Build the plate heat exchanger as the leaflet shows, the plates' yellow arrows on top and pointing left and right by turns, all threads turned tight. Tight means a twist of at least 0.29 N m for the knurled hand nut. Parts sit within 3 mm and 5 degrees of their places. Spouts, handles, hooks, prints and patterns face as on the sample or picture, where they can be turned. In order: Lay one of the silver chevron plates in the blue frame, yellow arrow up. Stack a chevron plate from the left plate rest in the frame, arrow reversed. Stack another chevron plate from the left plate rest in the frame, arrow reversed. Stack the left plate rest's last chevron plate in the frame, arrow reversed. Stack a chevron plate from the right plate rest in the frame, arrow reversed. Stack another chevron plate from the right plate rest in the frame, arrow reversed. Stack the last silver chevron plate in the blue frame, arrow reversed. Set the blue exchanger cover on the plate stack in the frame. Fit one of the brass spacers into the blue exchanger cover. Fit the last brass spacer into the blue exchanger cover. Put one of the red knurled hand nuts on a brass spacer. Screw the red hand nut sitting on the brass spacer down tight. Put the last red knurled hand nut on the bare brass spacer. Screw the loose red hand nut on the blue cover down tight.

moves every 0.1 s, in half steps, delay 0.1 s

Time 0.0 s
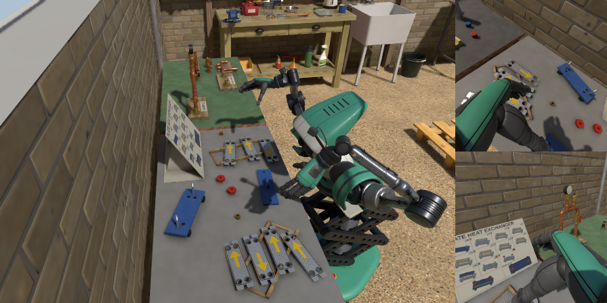C536 R522685622436566461431472567096t515488623i521606624m504606625r487607622l472604602e590722682 L548693480454568557550467580096t515512623i521394624m504394625r487393622l472396602e651697444

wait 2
Ri501500500r500489501l500498501
Ri502500500m501500500r500458494l502476507
Ri502500500m502500500r502437467l506446496
Rm502500500r503450448l507439468
Rl505462455
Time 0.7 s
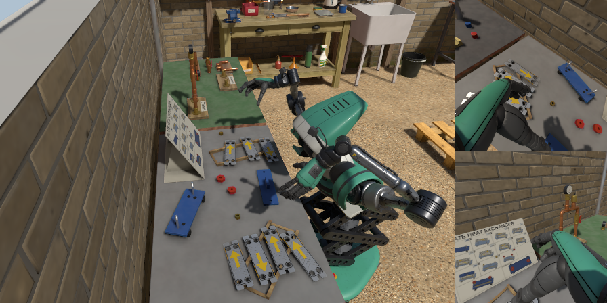C536 R522686622436566461431472567096t515488623i523605624m505606625r488562613l474576609e590722682 L548693480454568557550467580096t515512623i521394624m504394625r487393622l472396602e651697444

Rl501489465
Rl500500486
Rr500501495l501500495
R501496502l501501497 L501496502
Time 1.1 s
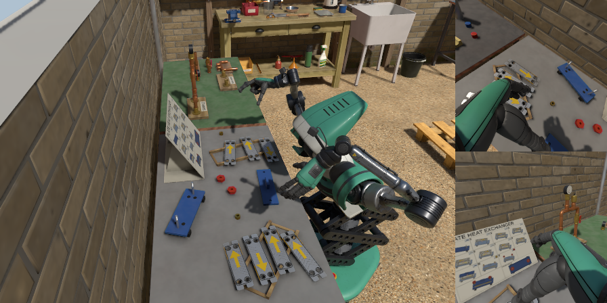C536 R522686622436566461431472567096t515488623i523606624m506606625r490540571l478538563e590722682 L548693480454568557550467580096t515512623i521394624m504394625r487393622l472396602e651697444

R503490500l500501497e504490502 L503488500e504488502
R504480502r500500499l500501499e510480502 L504480502e508476504
R506470501500500503500e514468504 L506470501500500503500e514464504
R506464501e515460506 L506466501e515454506
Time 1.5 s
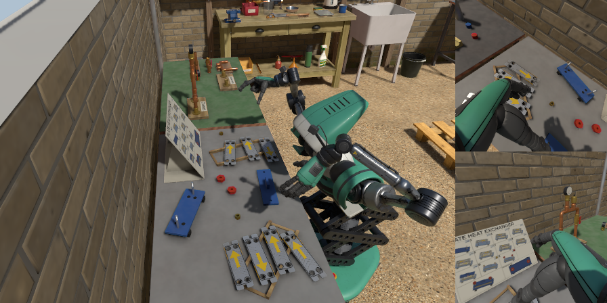C536 R522683623436565461431472567096t515488623i523606624m506606625r490541566l479539560e591720682 L549690480454568557550467580096t515512623i521394624m504394625r487393622l472396602e652695445

R504458499e518450506 L503458500e516442507
R503452500e515442506 L503452500e516436510
R501444502e504440505 L501446502e514432511
R500442500e495442504 L500444500e513430513
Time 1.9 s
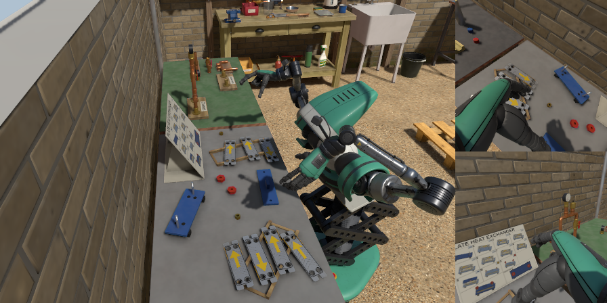C536 R524674623435565461431471567096t515488623i523606624m506606625r490540566l479539560e594710683 L550681481453567557551468580096t515512623i521394624m504394625r487393622l472396602e655683447

R500450500e504446505 L500450500e513436510
R500458500e509450505 L500456500e513440507
R500456500e507450505 L502456499e512440508
R500456500e508450504 L500456500e512442508
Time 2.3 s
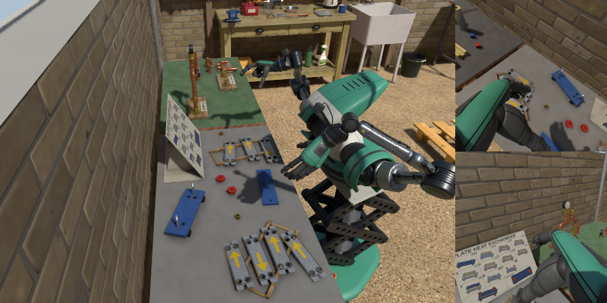C536 R524664623435565460431472567096t515488623i523606624m506606625r490540566l479539560e594699684 L550671481453567557551467580096t515512623i521394624m504394625r487393622l472396602e658670449

R499460498e508452504 L500462500e511446507
R499460498e503454503 L500460500e511446507
R499458498e503454503 L500458500e511444507
R500456500e500454503 L500456500e509444508
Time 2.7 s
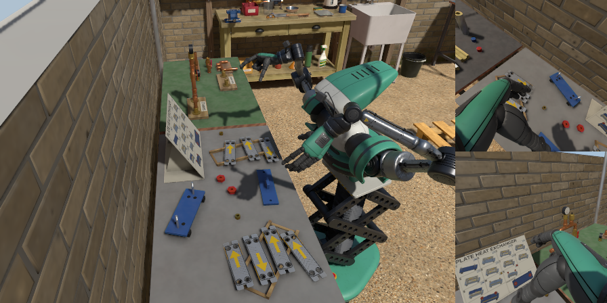C536 R524655623435565460431471567096t515488623i523606624m506606625r490540566l479539560e595689685 L550662481453567557551468580096t515512623i521394624m504394625r487393622l472396602e660658451

R500458500e498456501 L500458500e508446507
R500458500e500458503 L499460498e508448507
R499460498e500458503 L499462498e508448507
R499460498e498458501 L499462498e508448507
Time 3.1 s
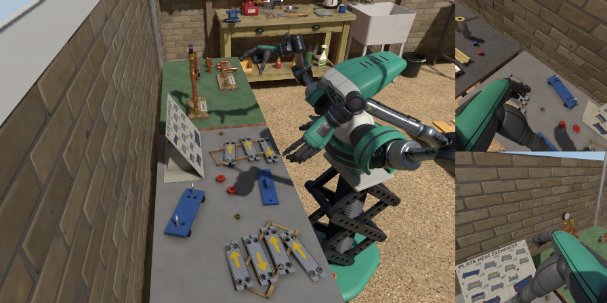C536 R524646623435565460431471567096t515488623i523606624m506606625r490540566l479539560e595679685 L550653481453567557551468580096t515512623i521394624m504394625r487393622l472396602e662646452

R500460500e498460501 L500460500e507448505
R500458500e492460499 L500456500e505448506
R499458498e489462499 L500458500e505448506
R497458500e482466497 L499458498e505448506
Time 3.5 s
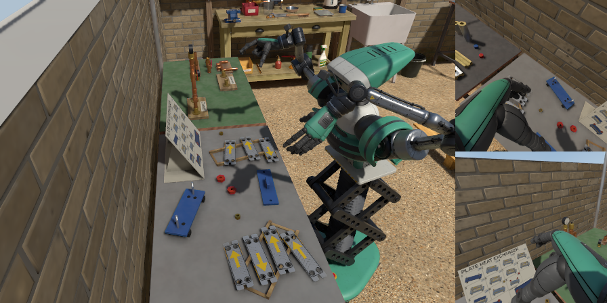C536 R523639623435565460431471567096t515488623i523606624m506606625r490540566l479539560e594671685 L550646481453567557551468580096t515512623i521394624m504394625r487393622l472396602e663635453

R497458500e492462499 L497460500e504448505
R499454498e479466494 L497456500e502448506
R500456500e490462498 L500458500e504450505
R499460498e492462496 L500458500e504452505
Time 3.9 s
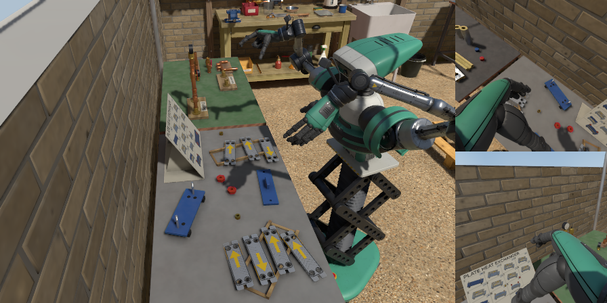C536 R523629623435565460431471567096t515488623i523606624m506606625r490540566l479539560e591663685 L549636480453567557551467580096t515512623i521394624m504394625r487393622l472396602e663625455

R500462500e493464498 L500462500e503452503
R499458498e489464496 L500458500e501450504
R497456500e484464493 L499456498e501450504
R500454500500500500500e488462494 L499458498e500452503
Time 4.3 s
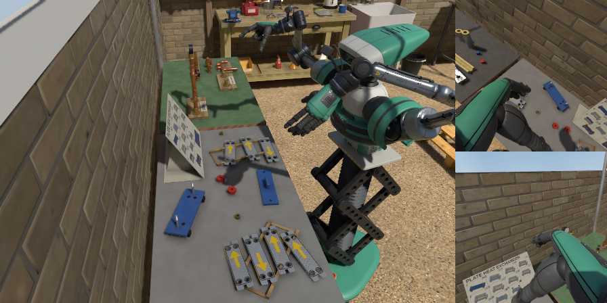C536 R523620623435565460431472567096t515488623i523606624m506606625r490540566l479539560e589656684 L549627480453567557551468580096t515512623i521394624m504394625r487393622l472396602e664614456

R499458498e492460496 L499458498e500452503
R499458498e495460497 L497456500502500499500e500452503
R499460498e499460498 L498460501e498454501
R497466500e522450508 L500468500e500456500
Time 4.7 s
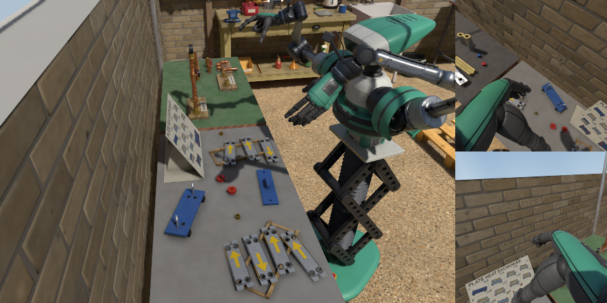C536 R523611622435565460431472567096t515488623i523606624m506606625r490540566l479539560e587648683 L549618480453567557551467580096t515512623i521394624m504394625r487393622l472396602e664604456

R497474500e541444516 L500474500e503462497
R500482500e527460511 L500482500e500474497
Re504484502 L500492500e499490498
Re495500497 Le497500500
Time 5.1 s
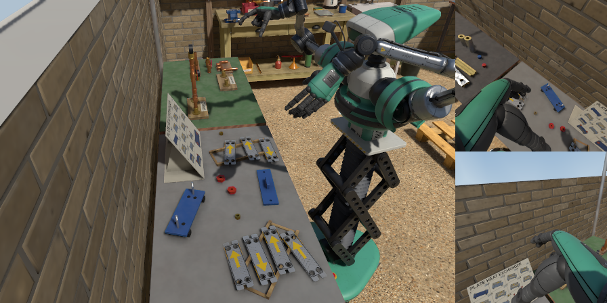C536 R522605622435565461431472567096t515488623i523606624m506606625r490540566l479539560e592638685 L549613480454567558551467580096t515512623i521394624m504394625r487393622l472396602e664597456

R498500501e496504498
Re496502498
Re497500500
Re500500497
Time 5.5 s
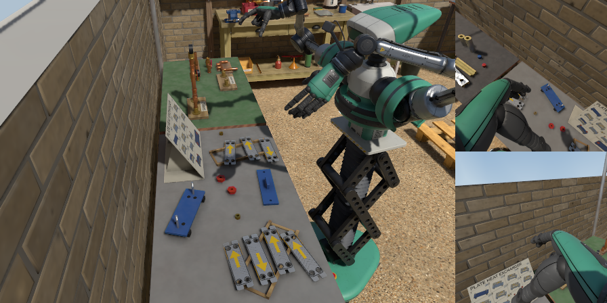C536 R522605622435565461431472567096t515488623i523606624m506606625r490540566l479539560e592639685 L548613480454567558550467580096t515512623i521394624m504394625r487393622l472396602e664597456

Re500498500
Re502500499
R499500498 L500498500 B502502502
B507510509
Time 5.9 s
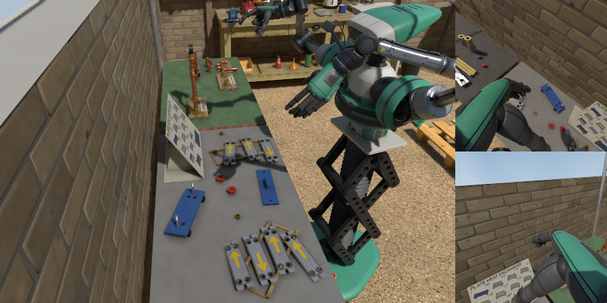C536 R522605622435565461431472567096t515488623i523606624m506606625r490540566l479539560e592639685 L549613480453567558551467580096t515512623i521394624m504394625r487393622l472396602e664597456

B514521519
R497498490 B521532529
L495506478 B527541537
B532548544
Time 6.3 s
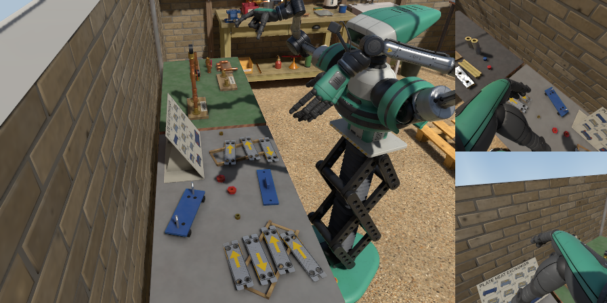C536 R517606610437565457428472563096t515488623i523606624m506606625r490540566l479539560e583639674 L551612470451568555547467582096t515512623i521394624m504394625r487393622l472396602e667597449

B534553549
B535555551
B535555550
B534552548
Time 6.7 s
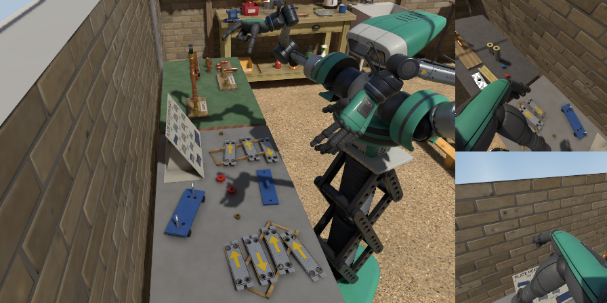C536 R506606571443565450421472554096t515488623i523606624m506606625r490540566l479539560e563639640 L556613436445567549537467587096t515512623i521394624m504394625r487393622l472396602e676597429

B530547544
B526540537
B521531528
B514520519
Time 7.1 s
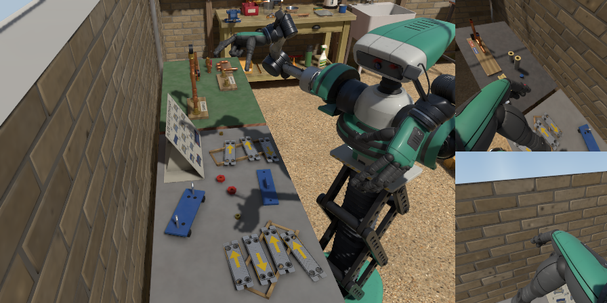C536 R501606529450565443414472543096t515488623i523606624m506606625r490540566l479539560e548639607 L568613401439567542525466591096t515512623i521394624m504394625r487393622l472396602e687597411

B506509509
hold
hold
hold
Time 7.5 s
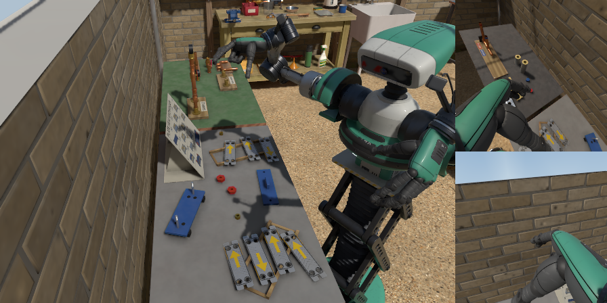C536 R501605513452565441412471539096t515488623i523606624m506606625r490540566l479539560e545639598 L574613389437567539520466592096t515512623i521394624m504394625r487393622l472396602e691597407

hold
hold
hold
hold
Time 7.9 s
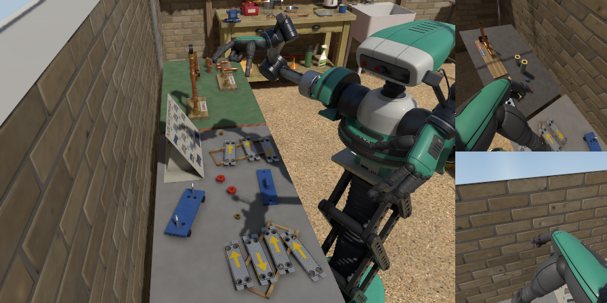C536 R500605515452565441412472539096t515488623i523606624m506606625r490540566l479539560e545639598 L573613391437567538520467592096t515512623i521394624m504394625r487393622l472396602e691597407

hold
hold
hold
R500508490502498499500t500505501i500492501m500495500 L503506495505500503500
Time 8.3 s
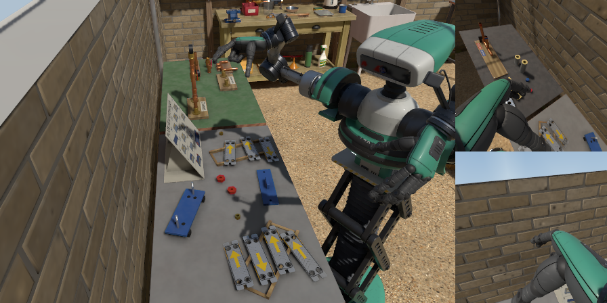C536 R500605516452565441412472539096t515488623i523606624m506606625r490540566l479539560e545639598 L573613391437567538520467592096t515512623i521394624m504394625r487393622l472396602e691597407

R499520480503496497500t500510501i500486501m500489500 L508514488513502507500
R502540468506494495500t500511501i501486501m500488500 L515528483524502511500
R503558456509492492500t500513500i501490500m500488500 L520538481534504516500
R502574445511490488500t500505500i500496500m500495500 L525550480543504522500
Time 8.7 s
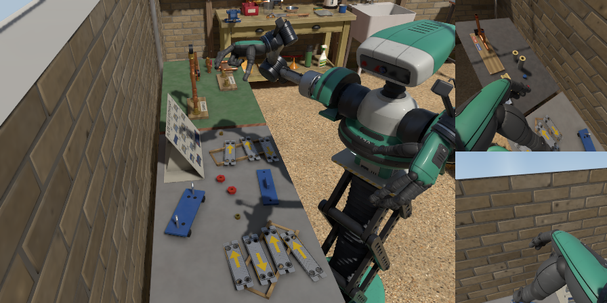C536 R500610512455567441411473537083t515497624i523592626m506596625r490540566l479539560e544639597 L575615389434561545523459589096t515512623i521394624m504394625r487393622l472396602e693602404

R500584436513488487500t500505500i500497500m500495500 L523562481550506524500
R500588430514486489500t500505500m500498500l500500499 L520566489554506526500
R501590432514486489500t500514500i500494500m500494500r500500498l500500498 L516564497553508527500
R501588435514488489500t500502500i500499500m500499500r500499500l500500499 L512562508551508528500e485702484
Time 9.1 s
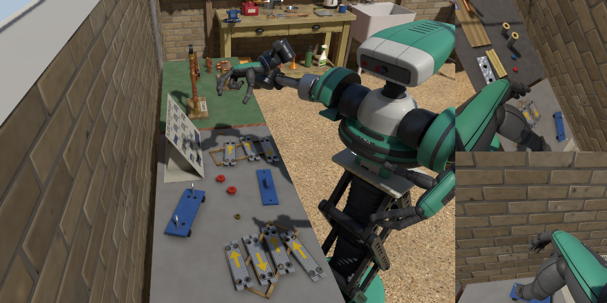C536 R501625502464574443407477528070t515504624i524587626m506590625r490540566l479539560e537647589 L579625386429535561533440573096t515512623i521394624m504394625r487393622l472396602e700628395

R501588435514488489500i500501500m500499500l500500501 L508558517551508528500e476688509
R500588433515488490500r500500501l500500501 L508554519551508528500
R501590435515486490500t500497500 L506548523550508529500
R501590435515486490500 L503542526551506531500
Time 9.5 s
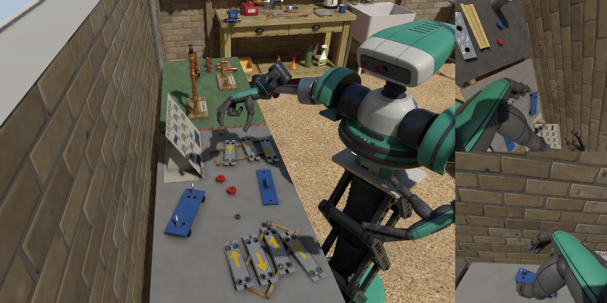C536 R502646486477583450403483516064t515508624i524586626m506587625r490540566l479539560e531655579 L582637389430491571552425541096t515512623i521394624m504394625r487393622l472396602e696667396

R501590435515488490500 L501536530549506532500
R500588433515488490500e487532446 L502530532549506532500
R500588433515488490500 L501522533546504532500
R501588435517488492500 L501516530542504530500
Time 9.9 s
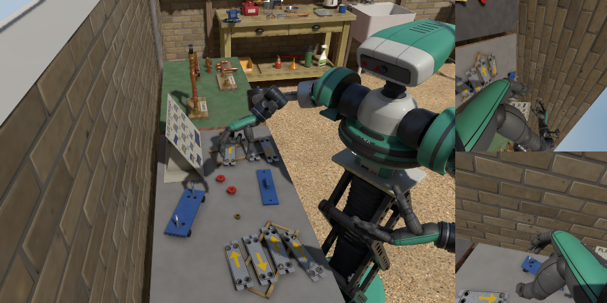C536 R503663474486589457401488506065t515507624i524586626m506587625r490540566l479539560e528663568 L582643394438456565568428516096t515512623i521394624m504394625r487393622l472396602e693690409

R503590433517486492500 L501510527535504528500
R501588432515486493500 L501506517526502520500
R501588432515488493500 L500502510517500512500
R501588432515488493500 L501500504
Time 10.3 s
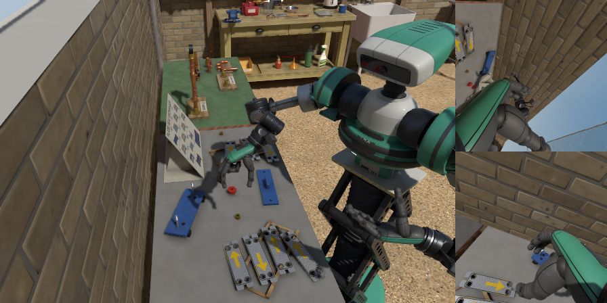C536 R503684459497595468400495494065t515507624i524586626m506587625r490540566l479539560e527670556 L583646399453426548582444494096t515512623i521394624m504394625r487393622l472396602e689702423

R501590432516488495500
R501590432516488495500
R503588433516488495500
R501586435516488495500
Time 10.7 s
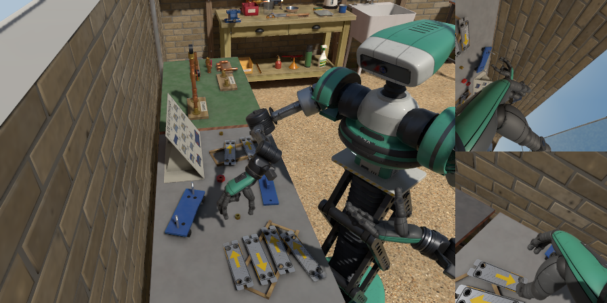C536 R504703445505598480401501485065t515507624i524586626m506587625r490540566l479539560e529676542 L583646400454423545584446492096t515512623i521394624m504394625r487393622l472396602e688704425

R501586438515488496500
R500582449513490497500
R501576463509492498500
R499568480504496499500
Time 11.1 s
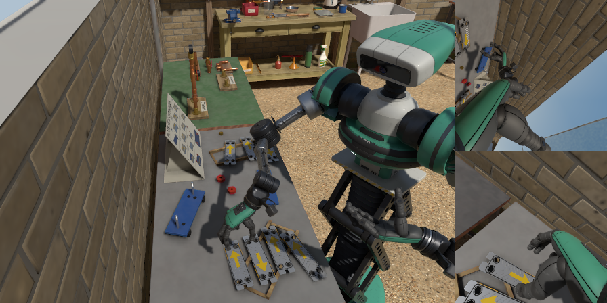C536 R505722433509599492403507477065t515507624i524586626m506587625r490540566l479539560e533679528 L583646400454423545583446492096t515512623i521394624m504394625r487393622l472396602e688704425

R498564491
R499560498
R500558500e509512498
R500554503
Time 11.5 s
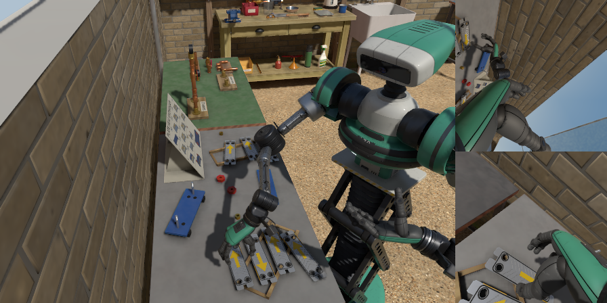C536 R505735430510599495404509475065t515507624i524586626m506587625r490540566l479539560e536683524 L583646400454423545583446492096t515512623i521394624m504394625r487393622l472396602e688704425

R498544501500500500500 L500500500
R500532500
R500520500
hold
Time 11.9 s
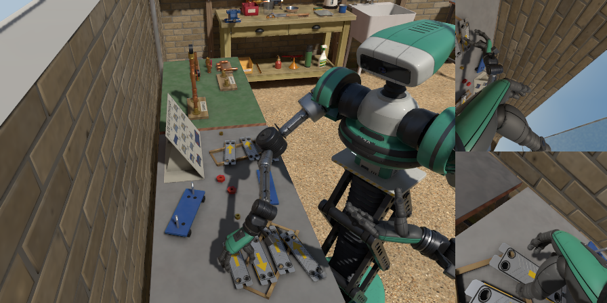C536 R505745430510599495404509475065t515507624i524586626m506587625r490540566l479539560e538685523 L583646400454423545583445492096t515512623i521394624m504394625r487393622l472396602e688704425

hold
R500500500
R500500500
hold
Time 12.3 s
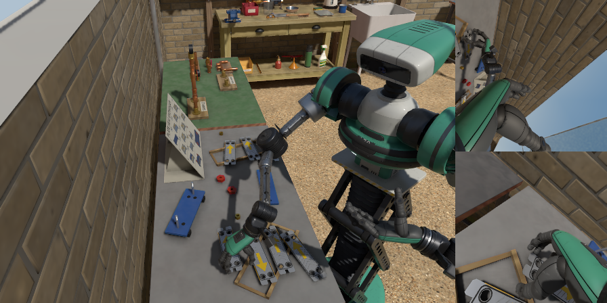C536 R505746430510599495403509475065t515507624i524586626m506587625r490540566l479539560e538685523 L583646400454423545583446492096t515512623i521394624m504394625r487393622l472396602e688704425

R498498507
R494498515
R487500531501504502500
R484500544
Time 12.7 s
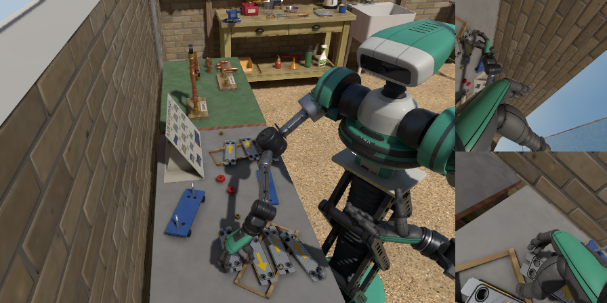C536 R504746432510599495403508475065t515507624i524586626m506587625r490540566l479539560e538686525 L583646400454423545583446492096t515512623i521394624m504394625r487393622l472396602e688704425

R478500556501506502500
R475502561501506502500
R475500559501506502500
R482500551501504502500e488494543
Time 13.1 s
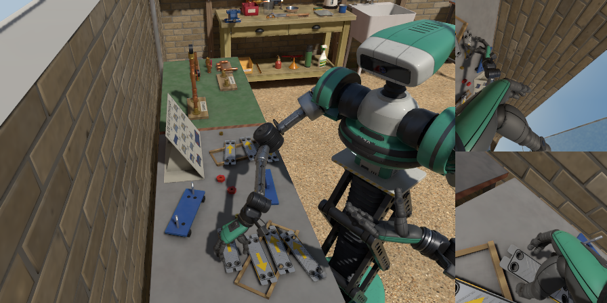C536 R500746442508600495402507479065t515507624i524586626m506587625r490540566l479539560e536686534 L583646400454423545583446492096t515512623i521394624m504394625r487393622l472396602e688704425

R488500536501504502500
R489500522
R495500509
hold
